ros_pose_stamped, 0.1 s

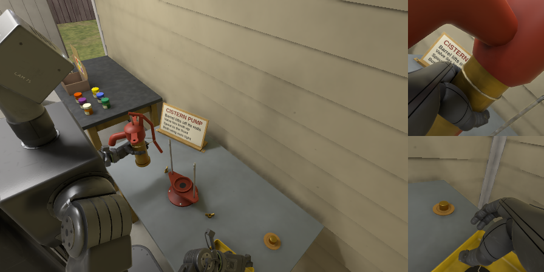R 388 -347 88, 50 19 -84, 52 -84 12, 44, tips 12 11 105, 20 67 105, 5 67 105, -8 34 55, -18 33 50. L 347 202 215, 73 -67 -12, -68 -73 0, 31, tips 12 -18 102, 16 -67 106, 4 -58 105, -10 -64 102, -25 -79 90. Base. Camera 83 -470 893, 51 56 -66, 76 -65 4
right_pose: {position: {x: 0.3880, y: -0.3468, z: 0.0882}, orientation: {x: -0.919, y: -0.279, z: -0.279, w: 0.020}}
right_gripper: {position: 0.0440}
right_thumb: {thumb_x: 0.0124, thumb_y: 0.0106, thumb_z: 0.1049}
right_index: {index_x: 0.0203, index_y: 0.0674, index_z: 0.1050}
right_middle: {middle_x: 0.0048, middle_y: 0.0670, middle_z: 0.1053}
right_ring: {ring_x: -0.0083, ring_y: 0.0341, ring_z: 0.0553}
right_little: {little_x: -0.0179, little_y: 0.0329, little_z: 0.0499}
left_pose: {position: {x: 0.3470, y: 0.2018, z: 0.2151}, orientation: {x: 0.697, y: -0.273, z: 0.617, w: 0.242}}
left_gripper: {position: 0.0313}
left_thumb: {thumb_x: 0.0120, thumb_y: -0.0183, thumb_z: 0.1024}
left_index: {index_x: 0.0156, index_y: -0.0668, index_z: 0.1058}
left_middle: {middle_x: 0.0039, middle_y: -0.0576, middle_z: 0.1053}
left_ring: {ring_x: -0.0103, ring_y: -0.0642, ring_z: 0.1020}
left_little: {little_x: -0.0251, little_y: -0.0793, little_z: 0.0902}
base: {forward: 0.0000, left: 0.0000, turn_left: 0.000}

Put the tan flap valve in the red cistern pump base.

right_pose: {position: {x: 0.4590, y: -0.3568, z: 0.0827}, orientation: {x: -0.914, y: -0.290, z: -0.284, w: 0.026}}
right_gripper: {position: 0.0441}
right_thumb: {thumb_x: 0.0125, thumb_y: 0.0106, thumb_z: 0.1049}
right_middle: {middle_x: 0.0048, middle_y: 0.0671, middle_z: 0.1053}
right_ring: {ring_x: -0.0083, ring_y: 0.0341, ring_z: 0.0554}
right_little: {little_x: -0.0174, little_y: 0.0330, little_z: 0.0491}
left_pose: {position: {x: 0.3470, y: 0.2017, z: 0.2173}, orientation: {x: 0.703, y: -0.275, z: 0.611, w: 0.239}}
left_gripper: {position: 0.0166}
left_thumb: {thumb_x: 0.0175, thumb_y: -0.0581, thumb_z: 0.0847}
left_index: {index_x: 0.0166, index_y: -0.0534, index_z: 0.1051}
left_middle: {middle_x: 0.0042, middle_y: -0.0435, middle_z: 0.0993}
left_ring: {ring_x: -0.0098, ring_y: -0.0581, ring_z: 0.1007}
left_little: {little_x: -0.0230, little_y: -0.0757, little_z: 0.0915}
